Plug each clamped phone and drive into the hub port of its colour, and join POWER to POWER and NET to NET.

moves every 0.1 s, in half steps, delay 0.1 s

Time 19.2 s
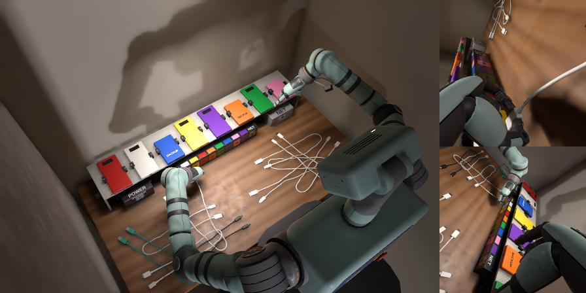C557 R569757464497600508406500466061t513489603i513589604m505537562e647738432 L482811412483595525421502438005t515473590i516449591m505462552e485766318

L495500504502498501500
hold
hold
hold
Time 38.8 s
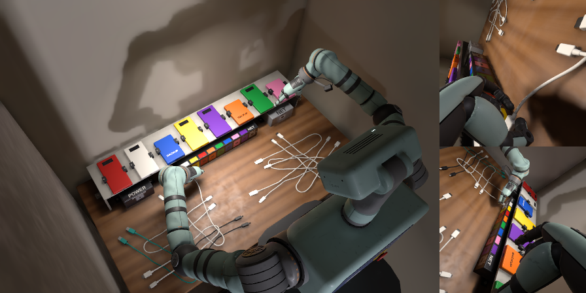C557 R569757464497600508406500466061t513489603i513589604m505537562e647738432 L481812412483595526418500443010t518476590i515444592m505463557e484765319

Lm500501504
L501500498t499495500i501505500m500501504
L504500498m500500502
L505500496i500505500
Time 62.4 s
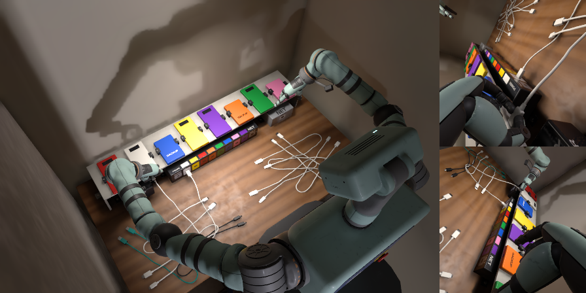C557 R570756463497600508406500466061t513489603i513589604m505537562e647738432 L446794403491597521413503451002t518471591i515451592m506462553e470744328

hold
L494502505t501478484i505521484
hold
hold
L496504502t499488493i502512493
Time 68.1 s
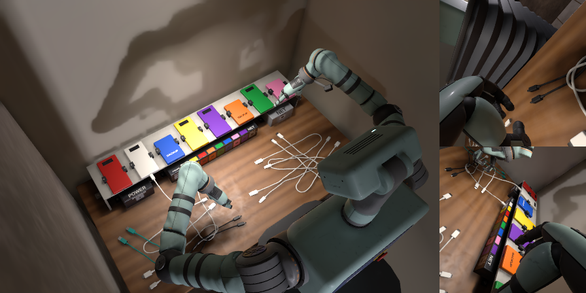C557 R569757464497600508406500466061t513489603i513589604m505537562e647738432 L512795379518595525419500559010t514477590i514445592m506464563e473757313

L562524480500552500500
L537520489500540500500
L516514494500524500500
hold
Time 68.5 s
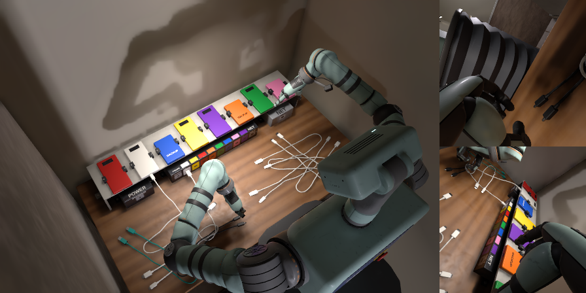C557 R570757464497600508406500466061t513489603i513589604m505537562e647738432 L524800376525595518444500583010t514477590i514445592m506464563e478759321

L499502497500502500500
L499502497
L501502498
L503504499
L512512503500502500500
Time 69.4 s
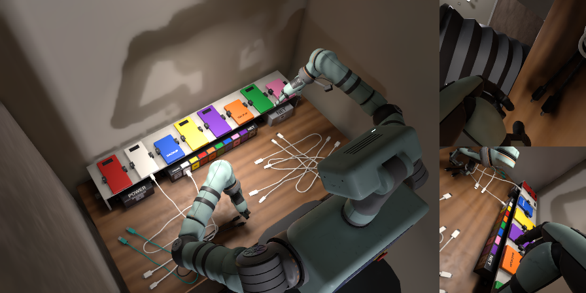C557 R569757464497600508406500466061t513489603i513589604m505537562e647738432 L530807377527595515450500587010t514477590i514445592m506464563e483762325

L515548503
L504536501502502501500e525520495
L501524498
L501516498
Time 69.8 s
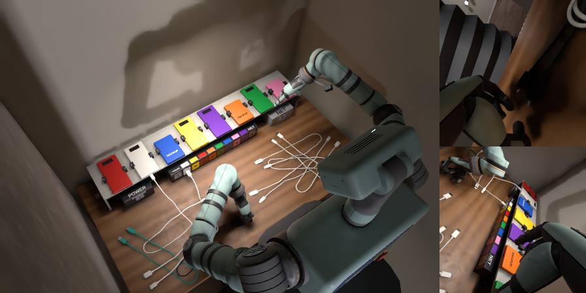C557 R569757464497600508406500466061t513489603i513589604m505537562e647738432 L534817378527595514452500588010t514477590i514445592m506464563e491767326

L497510498
L488506492
L480504486
L476502486
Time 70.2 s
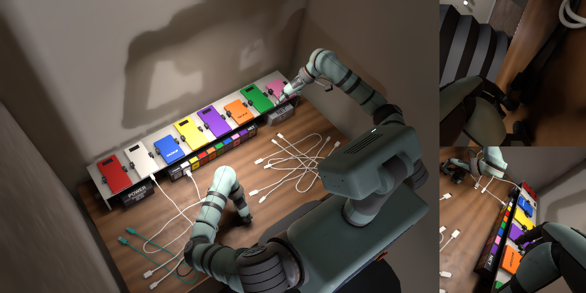C557 R570757464497600508406500466061t513489603i513589604m505537562e647738432 L532818377527595514452500588010t514477590i514445591m506464563e492768325

L474502485
L475502483
L475502483
L476502486
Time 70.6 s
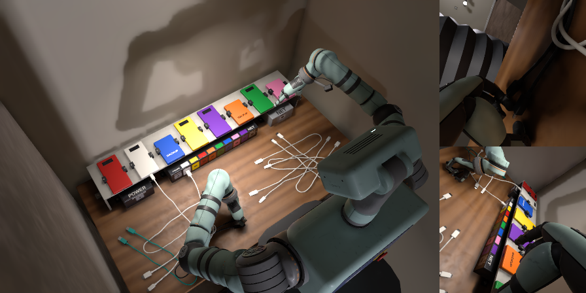C557 R569757464497600508406500466061t513489603i513589604m505537562e647738432 L526818374527595515452500588010t514477590i514445591m506464563e488767322

L477502487
L488504492
L501504498
L504506501
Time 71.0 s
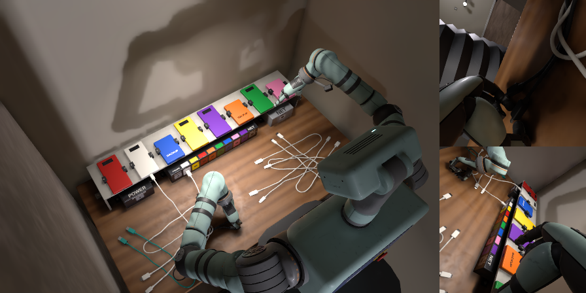C557 R569757464497600508406500466061t513489603i513589604m505537562e647738432 L523818372527595515452500588010t514477590i515445591m506464563e486767319

L504506501
hold
hold
Lt500498501i500501502
Lt500496500i500504501
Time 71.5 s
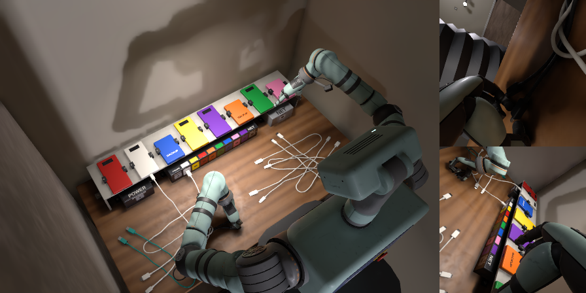C557 R569757464497600508406500466061t513489603i513589604m505537562e647738432 L523819373527595514452500588009t514477590i515445591m506464563e486767319

hold
L502506501t500497500i500504501
Lt500498500i500504501
Li500504501
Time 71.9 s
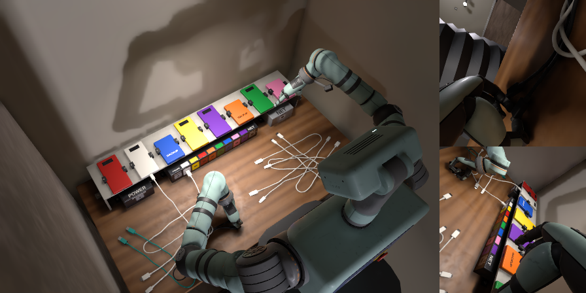C557 R570757464497600508406500466061t513489603i513589604m505537562e647738432 L523819373527595514452500588004t514473590i515449591m506464563e486767320

Lt500498500i500504501
Lt500502500i500500501
Lt501494497i501506497m500500498
Lt502487493i502512493m500500497
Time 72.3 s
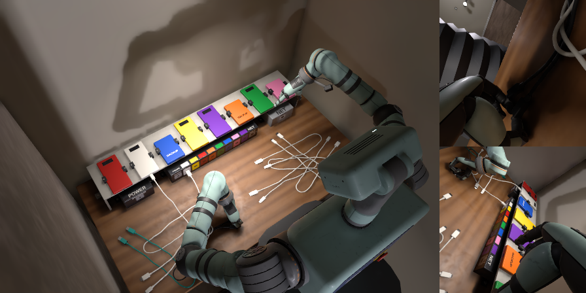C557 R570757464497600508406500466061t513489603i513589604m505537562e647738432 L523818373527595514452500588002t514472590i515451591m506464563e486767320

L501504498t503482489i504516489
L501498498t502486492i502512493m500500497
L501492498t502486493i501513492m500500497
L501480498t502490496i502510495
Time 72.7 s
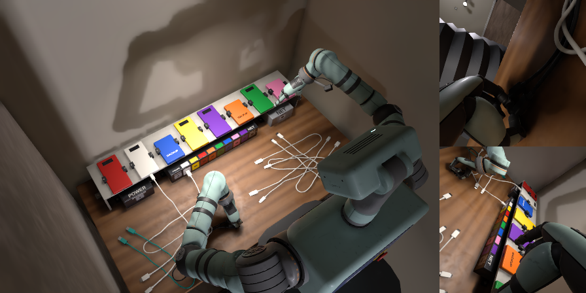C557 R569757464497600508406500466061t513489603i513589604m505537562e647738432 L523819373527595514452500588000t515467587i517456589m506464559e486767320

L501472498t502494498i501507497m500500497
L501482498t502496498i501505497
Lm500500497
hold
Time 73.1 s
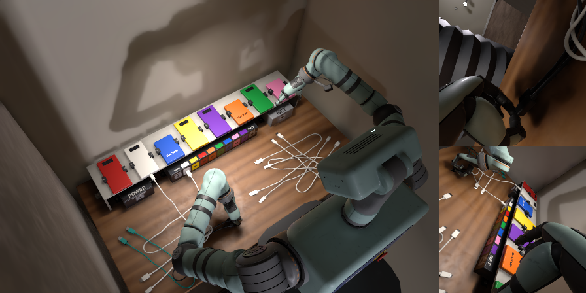C557 R569757464497600508406500466061t513489603i513589604m505537562e647738432 L524814373527595515452500588000t515468589i516455590m506463556e484765320

Lt501493497i501507497m500500498
hold
hold
Li500507496m500499499
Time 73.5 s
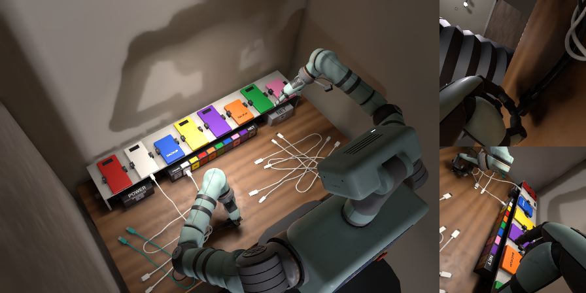C557 R569757464497600508406500466061t513489603i513589604m505537562e647738432 L524814373527595515452500588000t515468589i517456591m506463554e484764320

hold
Lt500496498i500504498
L499508497t500499500i501501500m500501501
L499514497t500501500i501499500
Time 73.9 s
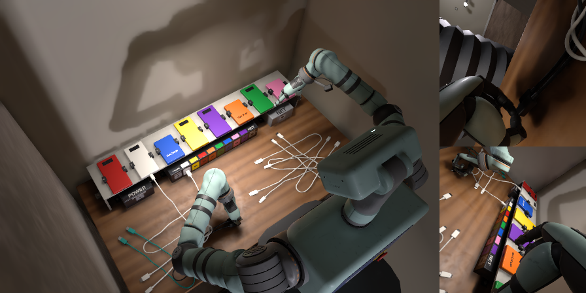C557 R569757464497600508406500466061t513489603i513589604m505537562e647738432 L524814373527595515452500588000t515468590i516456591m506462553e484764320

L500518500t501502500i501498500
L501518498t501502500i501497500
L501514498t500506500i500492500m500500503
L498512499t499512501i499485501m500500505
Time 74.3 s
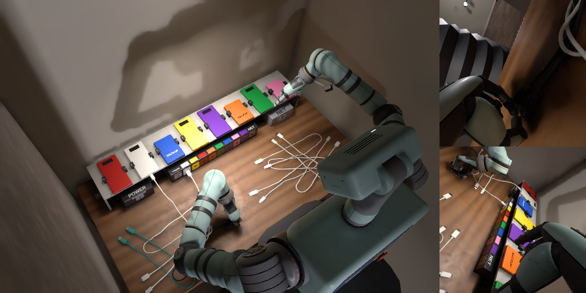C557 R570757464497600508406500466061t513489603i513589604m505537562e647738432 L524817373527595515452500588000t515470590i517455591m506464554e485766320

L496508502t498513501i496480500m500500505
L495506507t499508501i496482500m500500505
L495502511t500503500i496487499m500500504e509502508
L497502512i497494499
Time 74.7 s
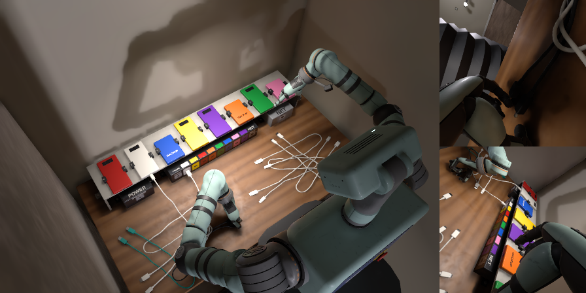C557 R569757464497600508406500466061t513489603i513589604m505537562e647738432 L523818374527595514452500588019t514482591i514436591m506464559e486766321

L498502511i500504501
L497498508i501507501
L498492503i501507501
L499484497
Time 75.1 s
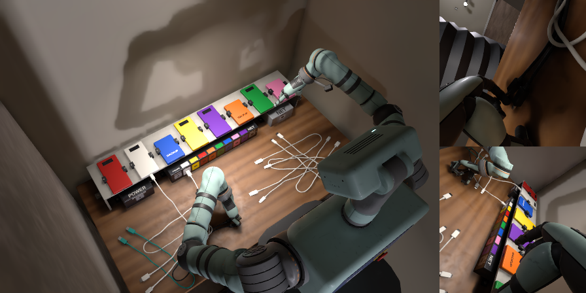C557 R570757464497600508406500466061t513489603i513589604m505537562e647738432 L522818377527595514452500588020t514483591i513435591m506464562e487766323

L501474496i500502500
L503462492
L506446485
L506446480
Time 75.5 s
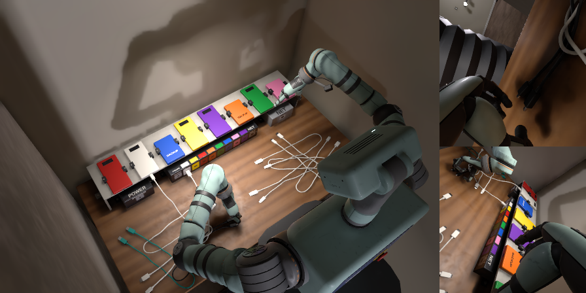C557 R569757464497600508406500466061t513489603i513589604m505537562e647738432 L522811376526595515452500588018t514482591i514439591m506464562e484763323

L505464482
L503480488
hold
hold
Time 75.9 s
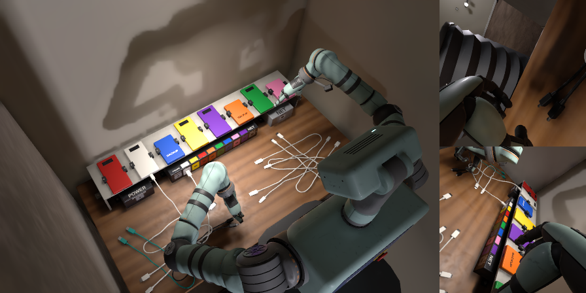C557 R569757464497600508406500466061t513489603i513589604m505537562e647738432 L523802373526595515452499588018t514482591i514439591m506464562e478759321

L501502498
hold
L493510495t500496500i501505500
L478530493500502500500
L471550490500504500500i501505500
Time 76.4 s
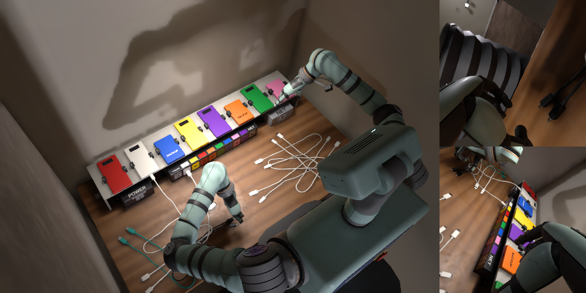C557 R569757464497600508406500466061t513489603i513589604m505537562e647738432 L523803373527595515452500588017t514482591i514440591m506464562e478759321

L474564492500506500500t500497500e523528487
L483562493
L493542495t500501499i500502499
L499524497t500495497i501508497m500500499
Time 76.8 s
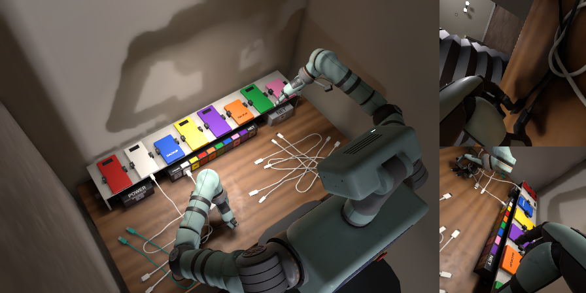C557 R569757464497600508406500466061t513489603i513589604m505537562e647738432 L517815371528595513455501589010t514477591i515444591m506464562e482764318

L499522497501500503500t501488495i502513496m500500497
L497522501t502483492i503516494
Lt502487494i502510498m500500497
Lt500505503i498492506m500500502
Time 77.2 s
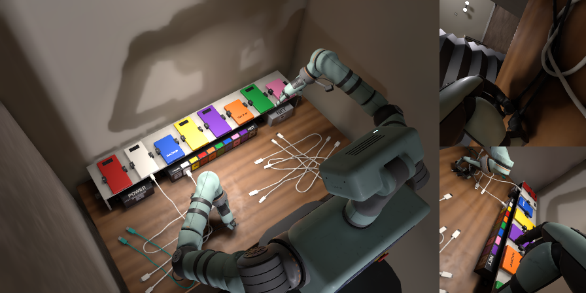C557 R570757463497600508406500466061t513489603i513589604m505537562e647738432 L517817371527595513455501589001t514472588i516452586m506464559e483765318

Lt501507503i498490507m499500504
Lt500510504i497487508
Lt500504501i496486508
Li496486509
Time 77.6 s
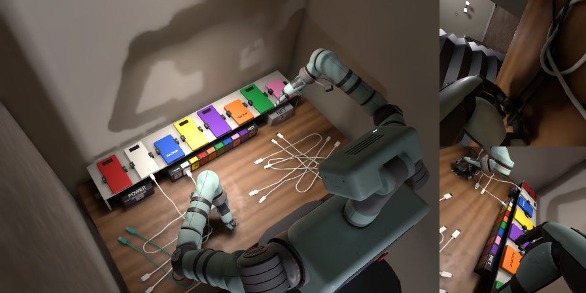C557 R570757464497600508406500466061t513489603i513589604m505537562e647738432 L517817371527596512455501589006t515477591i516452586m505464562e483765319

L502516497t500496499i498493508
L502510497t500495500i499498507
L502506497t500495500i499498506
Lt500496500i499499505
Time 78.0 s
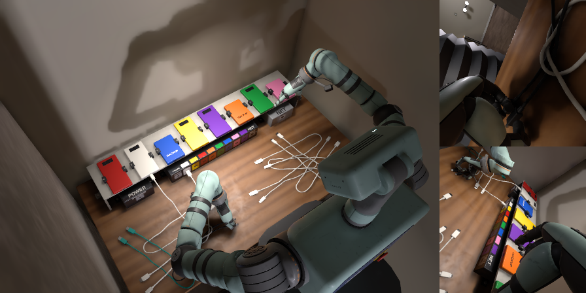C557 R570757464497600508406500466061t513489603i513589604m505537562e647738432 L517817371527596513455501589005t515475591i516451586m505464563e483764319

Lt500496500i499500505
L501508498t500496500
Lt500496500i499500505
Lt500501500i499501504
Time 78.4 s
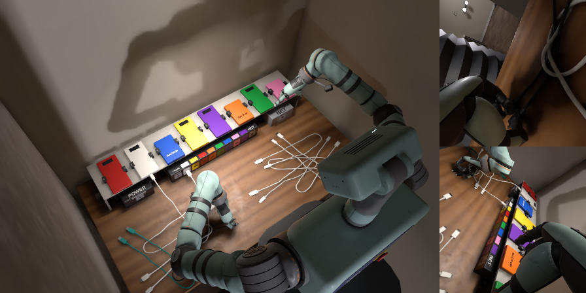C557 R570757464497600508406500466061t513489603i513589604m505537562e647738432 L517817371527595513455500589000t515470591i516454588m505464563e483764318

Lt500501499
hold
Li499501503
L500506500
L500500500
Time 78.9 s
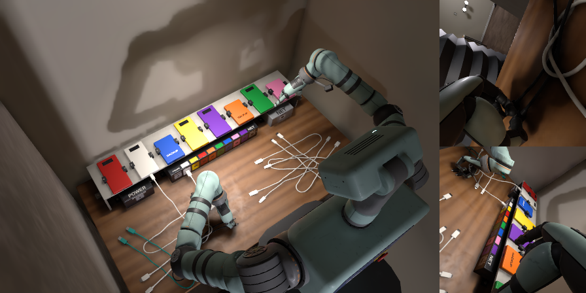C557 R570757464497600508406500466061t513489603i513589604m505537562e647738432 L517816371527595513455500589000t514471590i516457589m505464563e483764318

L502496501t501495498i500500501m500500499
L502492501t502487494i502507496m500500498
L501494498t503481489i503514489m500500497
Lt503482489i504514489
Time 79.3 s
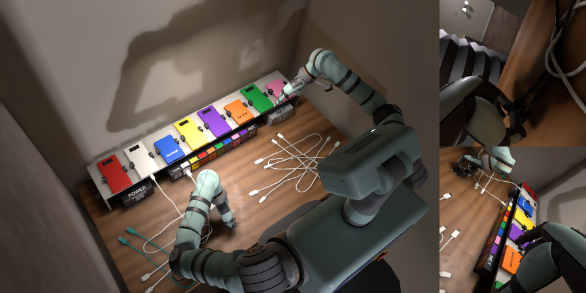C557 R569757464497600508406500466061t513489603i513589604m505537562e647738432 L517815371527595513455500589000t515466589i516458590m505464561e482764319

Lm500500497
Li504515489
L503502499t502485491i503513491
L514500505t501492494i501507495m501500500
L526502508t500503499i500495500m500500502
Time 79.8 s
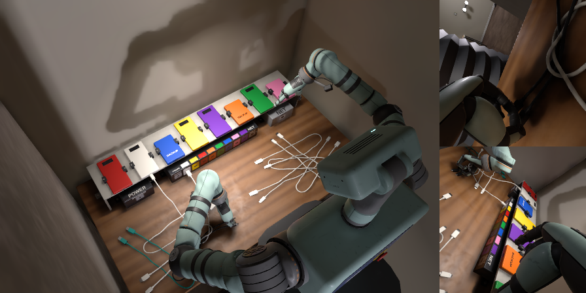C557 R569757464497600508406500466061t513489603i513589604m505537562e647738432 L518815371527595513455500589000t515466590i516458590m505464558e482764318

L529506510t499510501i498488501m500499504
L528508509501500503500t499511502i498487502
L517514504t500508501i498492501
L504518501500500500500m500500501
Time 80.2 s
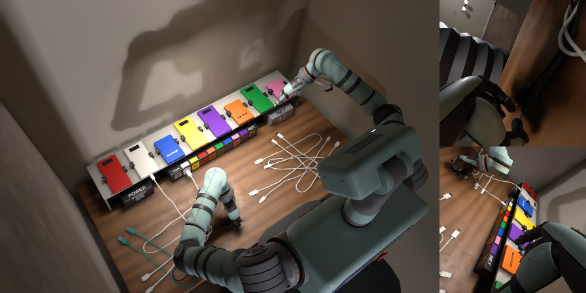C557 R570757464497600508406500466061t513489603i513589604m505537562e647738432 L524816374526596513455500589006t514474590i515447591m505463561e485765322

L499516497
L499510497
Lt500499501i500500501
hold
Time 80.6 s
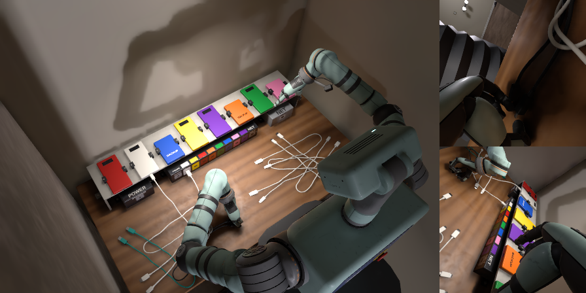C557 R570757464497600508406500466061t513489603i513589604m505537562e647738432 L524818374526596513455500589008t515476590i515446591m505463562e486766322

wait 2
Lt500498499i500503500
Lt500496500i501504500
Li501504500
Li501504500
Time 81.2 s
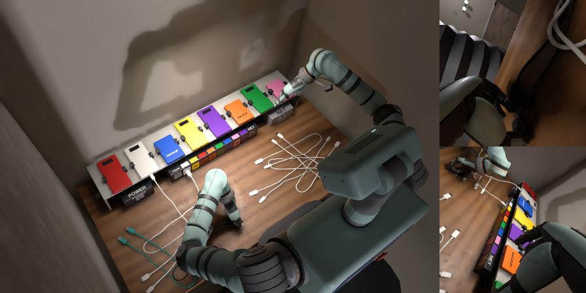C557 R570757464497600508406500466061t513489603i513589604m505537562e647738432 L524818374526596513455500589004t515473591i515449592m505463562e487766322

Lt500498500i500504500
L498504499t500498500i500504500
Lt500497500i500504500
Lt500496500i501504500
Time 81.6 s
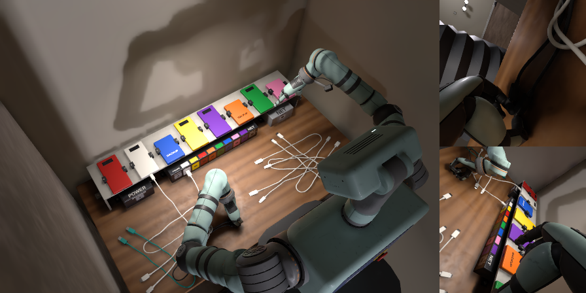C557 R570757464497600508406500466061t513489603i513589604m505537562e647738432 L524818374526596513455500589000t515470591i515453592m505463562e487766322

Lt500496500
Lt500498498i500502498
Lt501495496i501506496m500500498
Lt502491494i502509494m500500497
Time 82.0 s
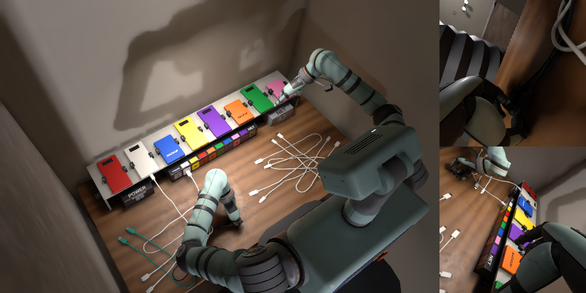C557 R570757464497600508406500466061t513489603i513589604m505537562e647738432 L524818374526596513455500589000t515469591i516454591m505463562e487766322

Lt501492496i501507496
Lt501496498i501504498m500500497
L503502499t500498499i500502500m500500497
L507500507500496500500t500497499i500503499
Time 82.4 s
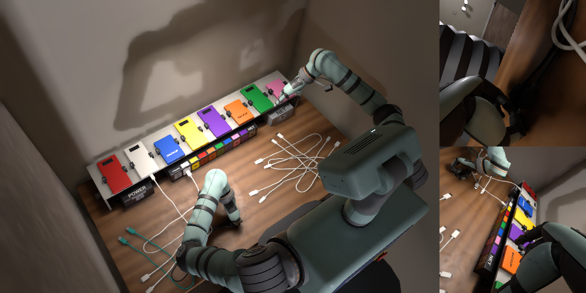C557 R569757464497600508406500466061t513489603i513589604m505537562e647738432 L524818374526596513455500589000t515466589i516457590m505463558e487766322

L510500514500492500500t501495498i501505498m500500497
L508500510t501493497i501506497
Lt501492496i501507496m500500498
Lt501490495i501508495m500500498
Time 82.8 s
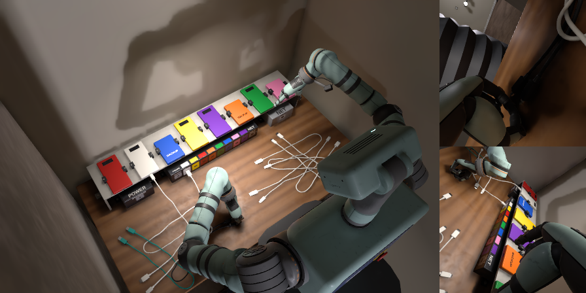C557 R569757464497600508406500466061t513489603i513589604m505537562e647738432 L525818376526596514452500588000t515466590i517458590m505463555e488766323

L502502501500498500500i500508495m500499498
L523502530500484500500t501495496i500505496m500499500
L547502566500468500500t500504500i499496500m500500505
L540500554500472500500t500511501i499487501m500499506
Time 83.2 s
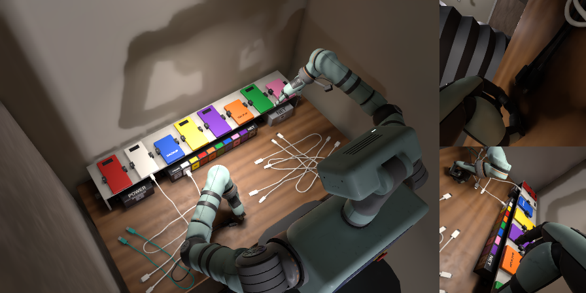C557 R569757464497600508406500466061t513489603i513589604m505537562e647738432 L529818381524596516445500583000t514466589i517458590m505462554e490767325

L517496521t500512502i498486502m500501508
L502486501t500509501
L496470495503500499500t500504500
L488452489i500499500
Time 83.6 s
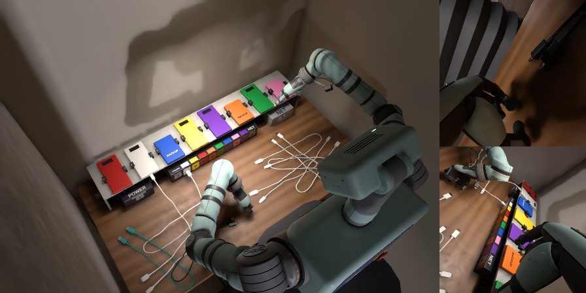C557 R569757464497600508406500466061t513489603i513589604m505537562e647738432 L532816386523596518438500578010t514477591i515444592m505464562e493767330

L482440483
L482450483t500499500i500501500
L486468485
L491484492
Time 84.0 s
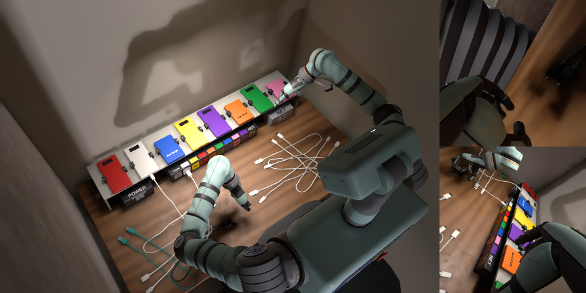C557 R569757464497600508406500466061t513489603i513589604m505537562e647738432 L529804384523596519438499578010t514477590i515444592m505464563e485762328

hold
hold
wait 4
L498502499
hold
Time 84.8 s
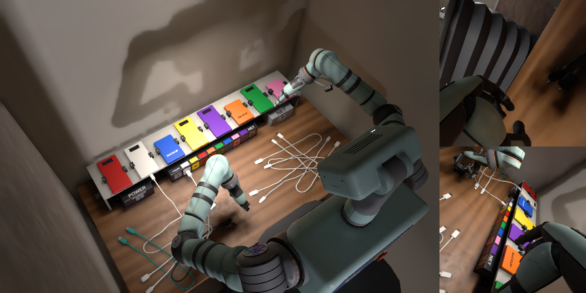C557 R569757464497600508406500466061t513489603i513589604m505537562e647738432 L528803383523596518438500578010t514477590i515445592m505464563e483761327

hold
L502504494500488500500t500499500i500502500e505512486
L501506488499474502500t500496500i500505500
L499510484499460502500
